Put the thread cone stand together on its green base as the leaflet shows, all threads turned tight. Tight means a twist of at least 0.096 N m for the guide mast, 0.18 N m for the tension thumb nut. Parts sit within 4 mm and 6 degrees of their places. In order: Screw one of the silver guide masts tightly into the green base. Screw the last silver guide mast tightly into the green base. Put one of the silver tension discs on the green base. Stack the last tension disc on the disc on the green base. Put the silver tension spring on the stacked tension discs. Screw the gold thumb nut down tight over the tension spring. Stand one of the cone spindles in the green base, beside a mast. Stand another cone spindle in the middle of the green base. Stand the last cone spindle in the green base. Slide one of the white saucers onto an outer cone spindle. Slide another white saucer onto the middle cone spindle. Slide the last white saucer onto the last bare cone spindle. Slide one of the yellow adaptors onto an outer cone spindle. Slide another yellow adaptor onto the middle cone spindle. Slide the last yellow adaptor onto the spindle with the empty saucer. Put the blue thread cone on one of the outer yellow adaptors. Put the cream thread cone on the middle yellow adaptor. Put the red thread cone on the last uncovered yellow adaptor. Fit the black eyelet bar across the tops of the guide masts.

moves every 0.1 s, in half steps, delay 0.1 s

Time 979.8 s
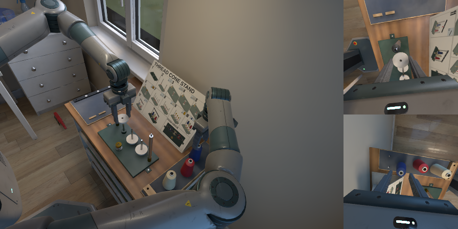C546 R557669365500600501427500432060e539601281 L467673396500600500574500568055e398580439

L499510498
L499508498
hold
hold
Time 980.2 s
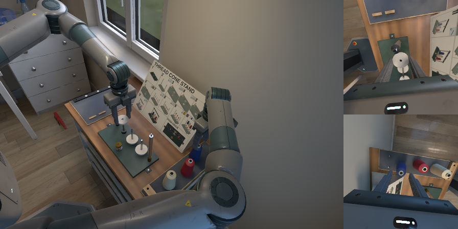C546 R557669365500600501427500432060e539601281 L467675396500600500574500568055e399581439

hold
L497522500
L497548500
L497576500
L499588498e522556497
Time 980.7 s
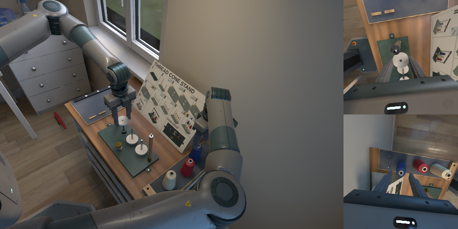C546 R557669365500600501427501432060e539601281 L467678396500600500574500568055e399583439

L500584500502500499500e518550497
L499570498e515542497
L499544498e510530498
L499522498
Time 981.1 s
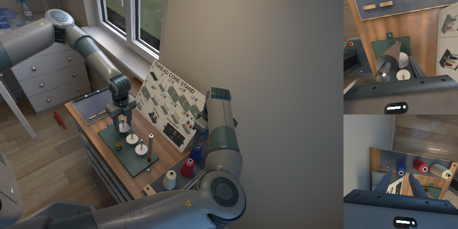C546 R557669365500600500427500432060e539602281 L467692396500600500574500568055e402591439

hold
hold
hold
L497500500500500500516
